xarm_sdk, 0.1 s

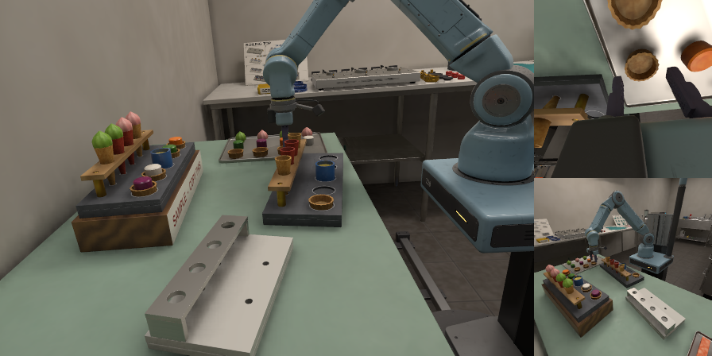R 534 -149 904, 0 1 -100, 0 -100 -1, 54. Base. Camera 529 814 1186, 6 -93 -37, -100 -4 -8
arm.set_servo_cartesian([533.9, -148.9, 904.1, -179.6, 0.2, -0.2])
arm.set_gripper_position(635)
base.move(0.0, 0.0, 0.0)

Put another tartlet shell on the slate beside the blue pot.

arm.set_servo_cartesian([536.6, -150.5, 890.1, -179.6, 0.2, -0.1])
